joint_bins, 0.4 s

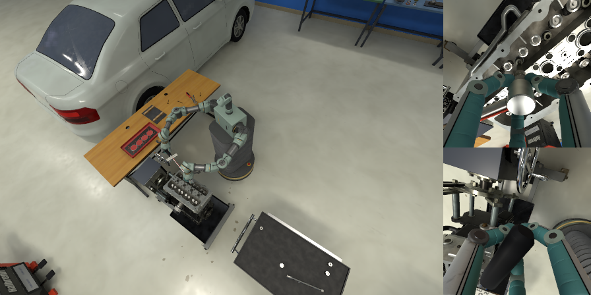R joints 95 29 -91 68 115 -95 -113, 673 -206 956, 25 5 -97, -97 -3 -25, 5, tips 0 -10 147, 9 5 147, -9 6 146. L joints 92 24 -80 64 118 -116 -10, 660 197 977, 16 4 -99, -5 100 4, 15, tips 0 21 146, 12 -5 146, -11 -6 145. Torso joints 321. Base. Camera 682 889 2515, -25 -43 -87, -78 62 -9

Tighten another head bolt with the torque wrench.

125 128 128 127 125 130 127 2 128 129 128 128 128 128 128 128 128 125 128 129 128 125 131 126 47 128 128 128 128 128 128 128 128 128 128 128 128 128
